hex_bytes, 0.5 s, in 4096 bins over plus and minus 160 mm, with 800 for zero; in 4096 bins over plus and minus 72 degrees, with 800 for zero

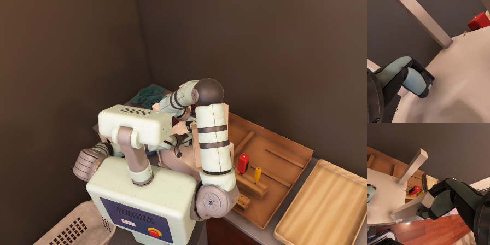R -27 883 876, -1 100 1, 97 1 23, 32, tips 14 12 104, 18 58 106, 3 57 106. L -51 1130 1022, 33 91 27, -71 42 -57, 0, tips 17 -37 68, 14 -43 105, 5 -36 63. Base. Camera 1373, -6 69 72, 100 9 0

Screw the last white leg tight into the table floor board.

80080080080080080037B7F273C7FF7FF9007F38008F2800800800800800800800FFF800800800800800800800800800800800800
